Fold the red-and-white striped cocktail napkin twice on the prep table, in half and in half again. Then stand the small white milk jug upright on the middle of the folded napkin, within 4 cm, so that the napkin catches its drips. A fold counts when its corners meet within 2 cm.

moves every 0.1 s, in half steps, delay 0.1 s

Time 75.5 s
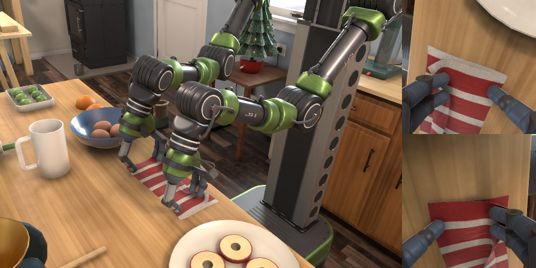C529 R471628434516598512578480560065t500455645i512537647m488537647e517584513 L499628398513598516438521424054t500535645i512464647m488465647e570593452

R506510509503500499500t500469492 L506504506t500532496
R506508509t500483495 L507506504t500524496i500493500m500492500
R506504509t500496500 L507506504i500497500m500500501
R506504509t500502503 L508504506t500507498m500502500
R505504511t500508505 L508502506t500501500m500502500
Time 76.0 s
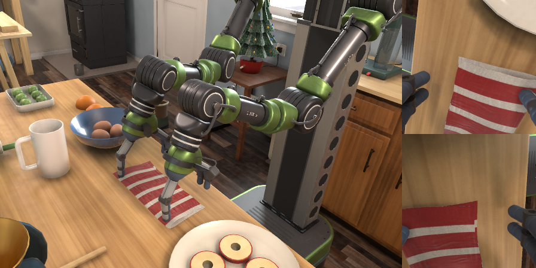C529 R472628435515598511577481561119t500420638i512555647m488555647e518586514 L500628399512598516438520424110t500571642i512445647m488443647e571594453

R507504512t500513506 L510502507t500497502
R508504513t500517506 L510502507t500493503
R511504512t500519506 L509502508t500490503
R509506511t500519505 L509502508t500488503
R509506511t500518503 L509502508t500488503
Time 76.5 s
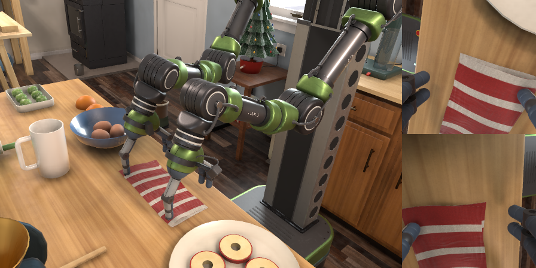C529 R473627436514598511578482560105t500433644i512556647m488555647e519588515 L501627400512598515438519424105t500567644i512445647m488444647e571595454

R509508511t500515502 L508502510t500489502
R509506511t500512501 L508502510t500490501
R511506509 L508502510
R512504511 L508500510t500495501
R512504511t500502500 L506500509
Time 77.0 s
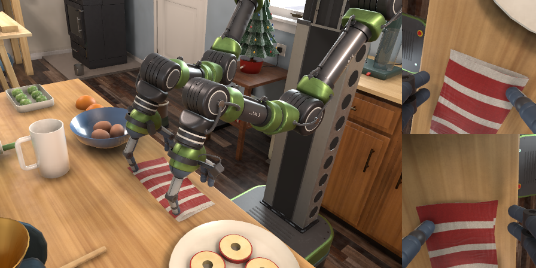C529 R474627437515598511578481560090t500449646i512556647m488555647e519589516 L502627402512598516438520424093t500554645i512445647m488444647e572596455

R511504509t500501500 L506500509
R511504509t500499500 L506500509t500499500
R511502509t500498500 L506500509t500501500
R511502509t500498500 L505498511
R511502509t500498500 L505498511t500502500
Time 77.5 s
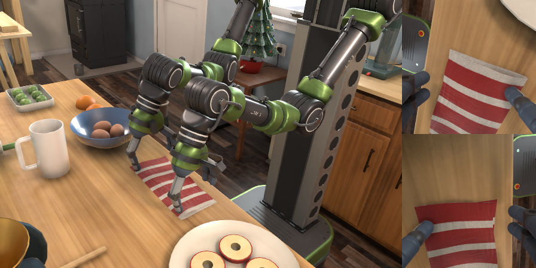C529 R476627438515598512578481560092t500447646i512556647m488555647e520590516 L503627403512598516438520424092t500554646i512445647m488444647e573597456

R509502508 L506498509
R509500508t500499501 L506498509
R508500510 L506498509t500501500
R508498510 L506494509
R507488507t500501500 L504484508t500501499
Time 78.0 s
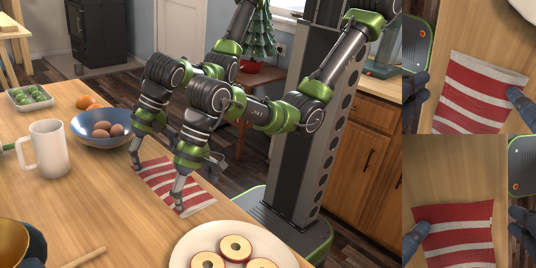C529 R477627439515598512578481560096t500443646i512556647m488555647e521591517 L504627404513598516438521424094t500556646i512445647m488444647e574598456

R506472506 L504468505
R502454504 L501452503
R501444503 L501444503
R501448503t500499500 L501448503
R501456503 L501456503
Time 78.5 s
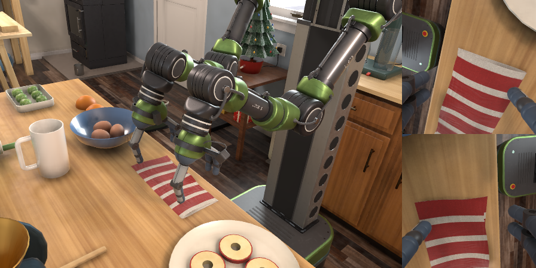C529 R478621439516598512578480560094t500444646i512556647m488555647e521590516 L505620405513598517438521424095t500557645i512445647m488444647e573597456

L502472501
R502484501
hold
hold
L501498503
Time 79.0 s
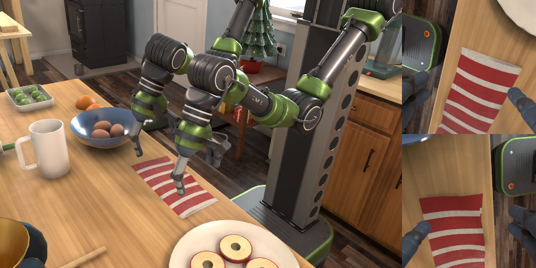C529 R478616439516598513578480560095t500443646i512556647m488555647e520588515 L505616405513598517438521424095t500557645i512445647m488444647e571596455

hold
R501496503497506498500t500507500i500492500m500493500 L504496501501500503500t500508500i500492500m500493500
R499492504491516492500t500510500i500489500m500489500 L513496494501498506500t500516500i500484500m500484500
R499486504482532483500t500510500i500489500m500489500 L526492486505496511500t500515501i500487501m500486501
R501480503473550472500t500500499i500500499m500500499 L541488479509492518500i500489500m500489500
R503474499465570459500t500507500i500494500m500494500 L557482473513488523500t500505500
R505470496460588449500t500503500i500497500m500497500 L572476469516486530500
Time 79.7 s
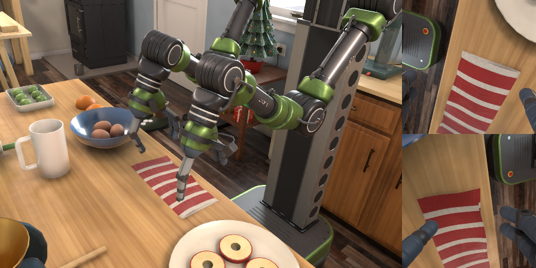C529 R478615439524597502584478550076t500453646i512546647m488546647e519589517 L507615403508598519439520423126t500573646i512429647m488428647e574597454

R511468491458600441500t500505500i500495500m500495500 L582470468518484534500
R517470485459606436500t500506499i500495500m500495500 L588466470517486536500
R522474478461610433500t500517498i500487499m500487499 L590460476514486536500
R527478475465612431500t500504500i500496500m500496500 L593456483514488536500
R530482470469612428500t500496500i500503500m500503500 L595454491513488535500
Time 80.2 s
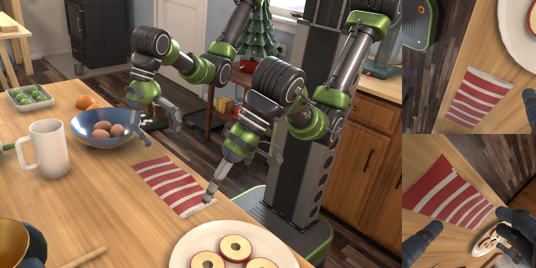C529 R481609436544577453587451501059t500462645i512538646m488538647e516596526 L522609397484594529443515420126t500575645i512426647m488426647e587602450

R534486467474612427500 L596452497510490536500
R539490463478612425500 L596450504508490534500
R541492460482614423500 L596448511507492533500
R543496457486614421500 L590448517506492531500
R543498454490614421500 L580452520504494527500
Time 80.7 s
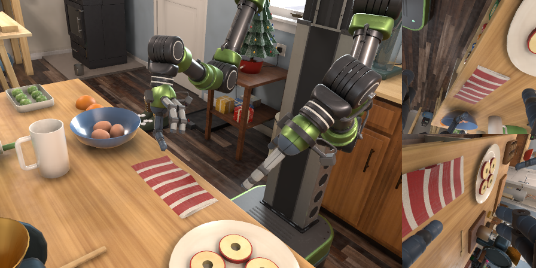C529 R488605427521547414536415462065t500459645i512541646m488541647e524604534 L540600396459585533446507416126t500575645i512426647m488426647e602607451

R544502452494614419500 L565460522503496521500
R543504454500614418500 L548470518501498517500
R543508454504612416500 L530480516
R541510453508612416500
R538512453511612416500
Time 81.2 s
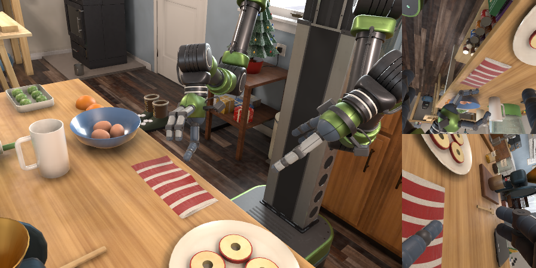C529 R495606417475545414456416469065t500458645i512541646m488541647e532604531 L553592399446577533448500414126t500575645i512426647m488426647e610610454

R536514457516612415500 L502496504
R532518459520610412500
R530520462526608411500
R524524468528608411500
R519528472533606411500
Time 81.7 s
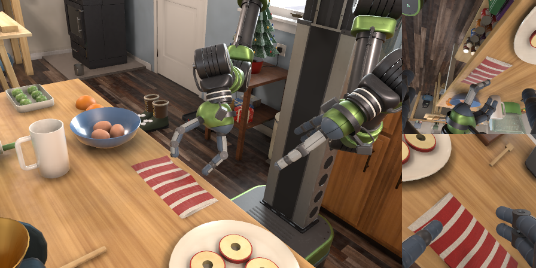C529 R501610408456575450411458516065t500458645i512541646m488541647e533594516 L554591399445577533448500414126t500575645i512426647m488426647e610610454

R513530480535600415500
R507528486534590424500
R504524493528572437500
R501518498522554452500
R502512501514536468500
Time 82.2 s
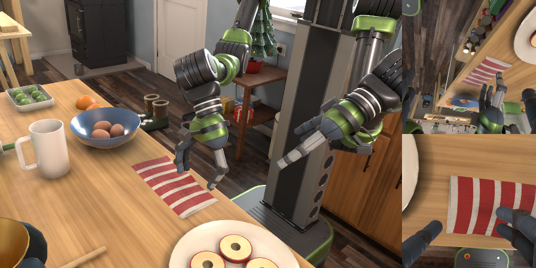C529 R505616404487599492427495569065t500458645i512541646m488541647e526576502 L554591399445577533448500414126t500575645i512426647m488426647e610610454

R501506503
R501502503503508492500
hold
hold
hold
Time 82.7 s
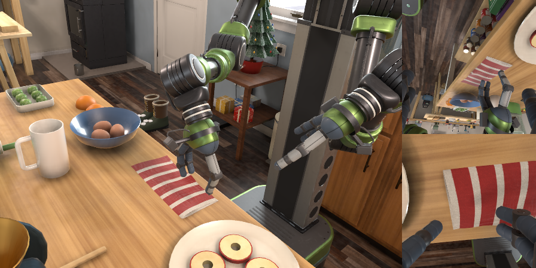C529 R505618404500600500439500579065t500458645i512541646m488541647e524571500 L554591399445577533448500414126t500575645i512426647m488426647e610610454

R501500503
R501518503499500502500
R500538500
R502552501
R502552501
R501538503
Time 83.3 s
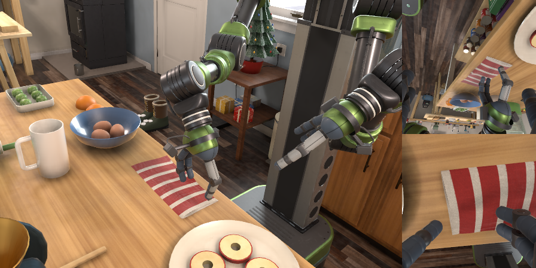C529 R505623404500600500439500579065t500458645i512541646m488541647e524571500 L554591399445577533448500414126t500575645i512426647m488426647e610610454

R501526503
R501514503
R501510503
R501508503
R499508504
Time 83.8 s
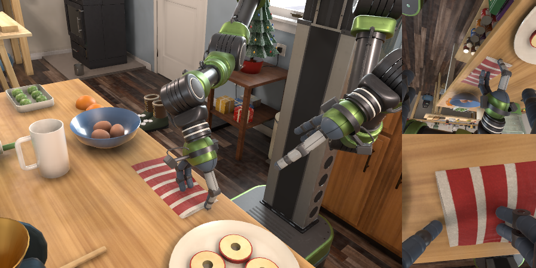C529 R505629404500600500439500579065t500458645i512541646m488541647e524571500 L554591399445577533448500414126t500575645i512426647m488426647e610610454

R499506504
hold
hold
Rm500500501
hold
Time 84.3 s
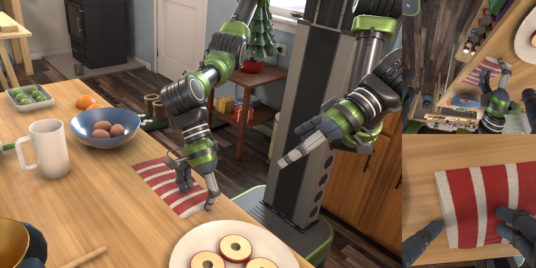C529 R505630404499600500439499579066t500458645i512541646m488541646e524570499 L554591400445577533448500414126t500575645i512426647m488426647e610610454

hold
R500504507t500505500i500495500m500495500
R497504508
R495504511t500505500i500495500
R495504511t500505500i500495500m500495500
R495504511t500505500i500495500m500495500
R495504511t500505501i500495501m500496501
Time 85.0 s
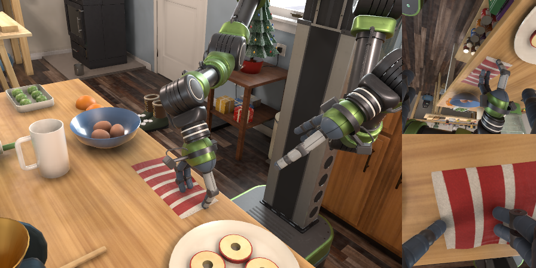C529 R504630405499600500439499579056t500464645i512536646m488537646e524571500 L554591400445577533448500415126t500575645i512426647m488426647e610610454

R495504511t500504500i500495500m500496501
R495504511t500505500i500495500m500496501
R495506511t500505500i500495500m500496501
R495506511t500505500i500495500m500496500
R495506511t500505500i500495500m500496500
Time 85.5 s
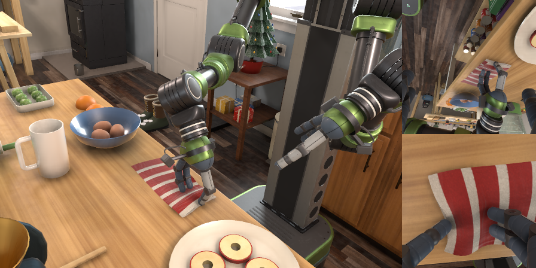C529 R503630406499600500439500579043t500471645i512530646m488531646e523573501 L554591400445577533448500414126t500575645i512426647m488426647e610610454

R495506511t500505500i500495500m500496500
R495506511t500505500i500495500m500496501
R497506512t500505500i500495500m500496501
R496506514t500506500i500495500m500496501
R496506514t500506499i500495500m500496500
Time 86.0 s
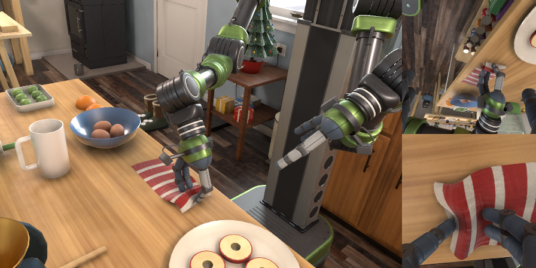C529 R502630407500600500439500579032t500476646i512524646m488525646e523574502 L554591399445577533448500414126t500575645i512426647m488426647e610610454

R494506513t500506499i500495500m500496500
R495506511t500506500i500495500m500496501
R495504511i500496500m500497501
R497504512t500505500i500496500m500497501
R494506513t500506500i500496501m500496501
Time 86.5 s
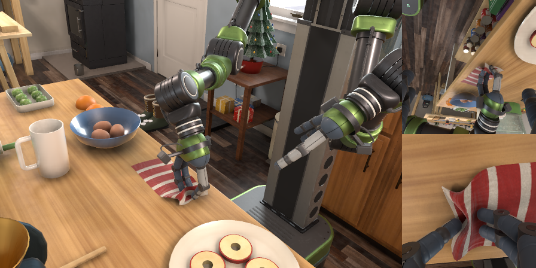C529 R501630409500600500439500579018t500483646i512518646m488519646e522576503 L554591400445577533448500415126t500575645i512426647m488426647e610610454

R494506513t500506500i500496501m500496501
R494506513t500506499i500495500m500496500
R497506512t500506499i500495500m500496500
R498506511t500506500i500495500m500496501
Ri500495500
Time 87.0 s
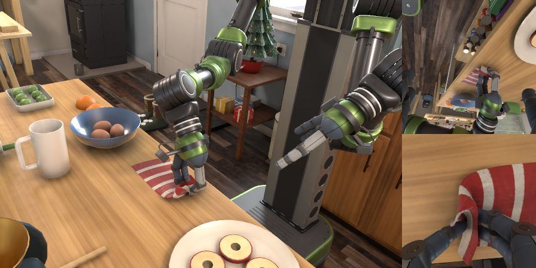C529 R500630410500600500439500579005t500490646i512511647m488512646e522577504 L554591400445577533448500414126t500575645i512426647m488426647e610610454

Rt500500499i500494499m500495500
R500506507i500493499m500494499
R501498506i500493499m500493499
R501488506i500493499
R501474506t500502499i500493499m500495500
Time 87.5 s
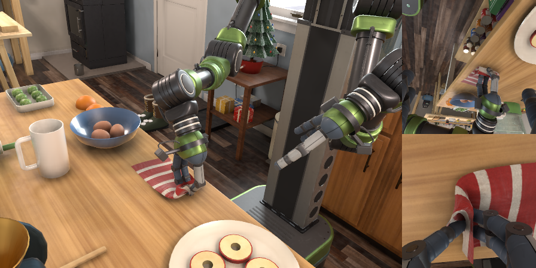C529 R500629411500600500439500579003t500488646i512507647m488508647e522578505 L554591400445577533448500415126t500575645i512426647m488426647e610610454

R497462508m500495500
R497466508t500502499m500494499
Rt500513495i500491496m500491496
R499490504t500524488i500483490m500484491
R501496503t500532481i500476485m500478486
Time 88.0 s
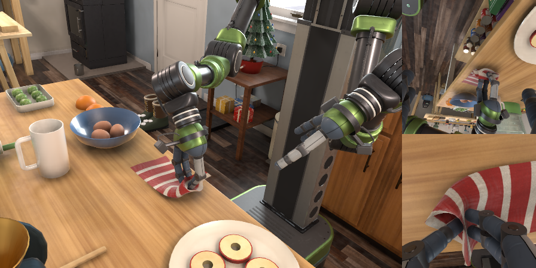C529 R499625411500600500439500579000t500486646i512503648m488504647e522578505 L554591399445577533448500414126t500575645i512426647m488426647e610610454

Ri500476486
hold
Rt500530482
R496488509498500499500
R491472518493500496500
R479454532488500489500
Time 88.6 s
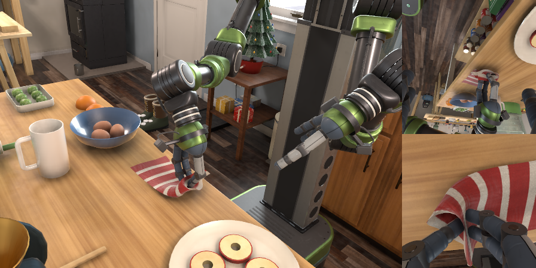C529 R499624411500600500439500579000t500487646i512503647m488504647e522578505 L554591399445577533448500414126t500575645i512426647m488426647e610610454

R468444548481500485500
R457450560476500479500
R452466569469500474500
R449488569466500472500
R452506564464500471500
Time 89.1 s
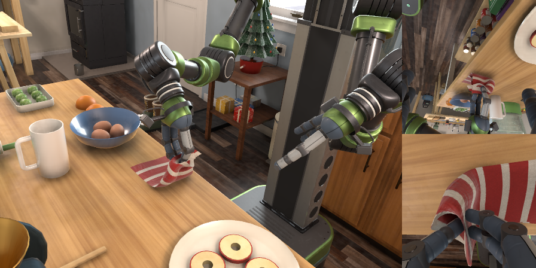C529 R492615421512598484440520578000t500487646i512503647m488504647e517586514 L554591400445577533448500415126t500575645i512426647m488426647e610610454

R458518556464500471500
R465526549461500472500
R468530544461500472500
R472532539463500473500
R478530533470500477500
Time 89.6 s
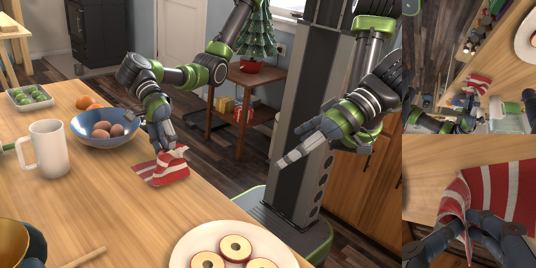C529 R485619430530587461447550568000t500487646i512503647m488504647e513596529 L554591399445577533448500414126t500575645i512426647m488426647e610610454

R483524525476500482500
R489516517484500487500
hold
hold
R501500503498500499500
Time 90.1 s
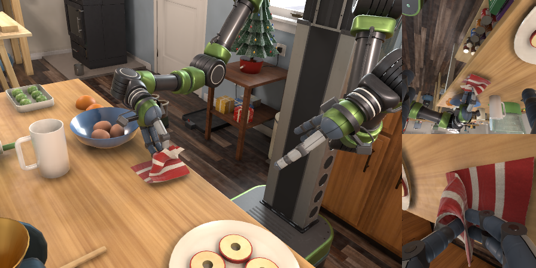C529 R482623434539577449453564561000t500487646i512503647m488504647e512599535 L554591399445577533448500414126t500575645i512426647m488426647e610610454

hold
hold
Rt500530483i500477487m500478488
R499500504t500521489i500487492m500488492
Rt500502497i500506498m500506498
R498498506t500488500i500520500m500519500
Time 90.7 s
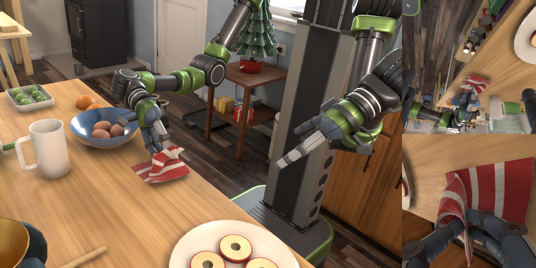C529 R482623434539577449453564560000t500488645i512504647m488505646e512599535 L554591399445577533448500414126t500575645i512426647m488426647e610610454

Rt500484501i500521500m500520501
R498498506502500501500
R498494506507500504500t500494500i500508500m500507500
R498490506512500511500t500499500i500502500
R497482508520500516500
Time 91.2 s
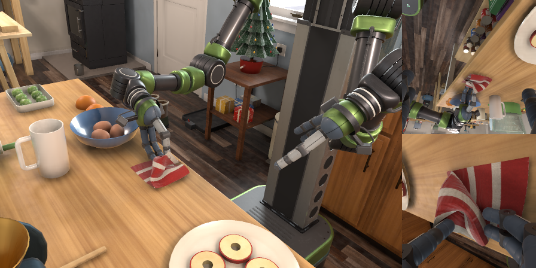C529 R481623434539578451452563562035t500474645i512525647m488525647e511599535 L554591399445577533448500414126t500575645i512426647m488426647e610610454

R497476508528500523500
R499472504533500527500
R504468498534500528500
R508468491535500526500
R511468488534500525500
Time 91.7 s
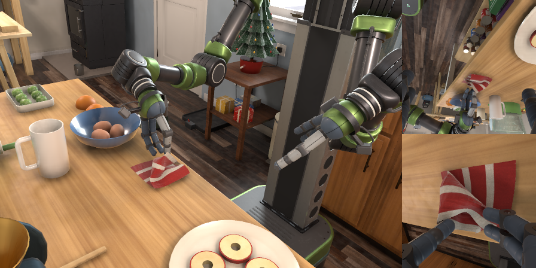C529 R481619435525591467444541572034t500474645i512525647m488525646e512596531 L554591399445577533448500414126t500575645i512426647m488426647e610610454

R512472489529500522500
R511478491522500517500
hold
R503492499506500506500
hold
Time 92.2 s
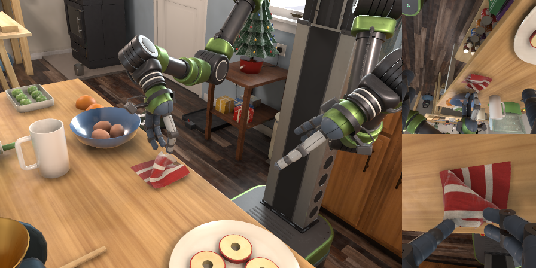C529 R483615433513598483440522577034t500474645i512525647m488525646e513591523 L554591399445577533448500414126t500575645i512426647m488426647e610610454

hold
R501498503
hold
R499504504
R496512509
R491518511
R483518508
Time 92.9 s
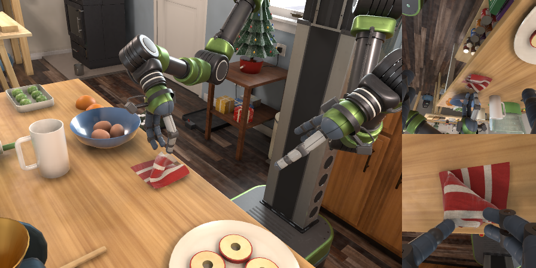C529 R482615433512598483440521577034t500474645i512525647m488525646e513591523 L554591399445577533448500414126t500575645i512426647m488426647e610610454

R477514502
R473510497
R472506495
R470504494
R470502494
